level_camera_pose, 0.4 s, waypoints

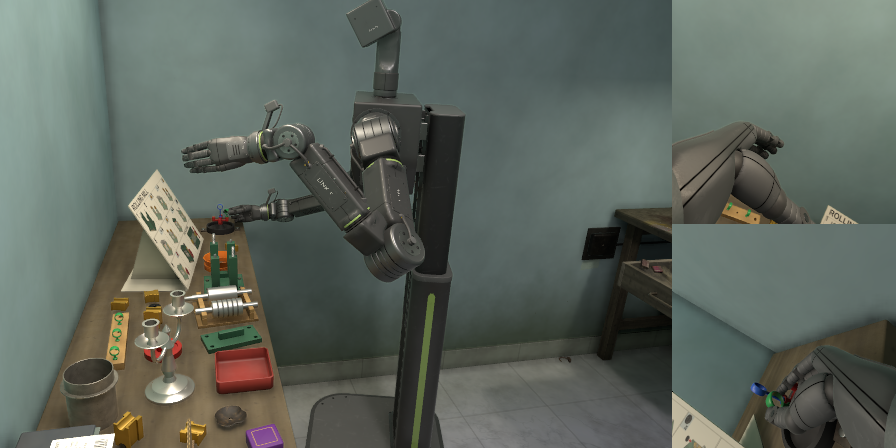R -354 621 1852, -73 -7 -68, -67 21 71, 8, tips 13 25 105, 13 53 106, 5 37 57, -9 35 51, -18 34 46. L -253 246 1122, -59 31 74, 78 -1 62, 81, tips 13 10 103, 18 -89 104, 3 -90 105, -11 -90 102, -24 -88 86. Base. Camera 689, 2 33 94, 100 -5 0
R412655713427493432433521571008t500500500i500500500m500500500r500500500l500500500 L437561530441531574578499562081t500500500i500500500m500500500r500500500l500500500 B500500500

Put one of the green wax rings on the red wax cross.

R412655713427493432433521571010t500498500i500502500
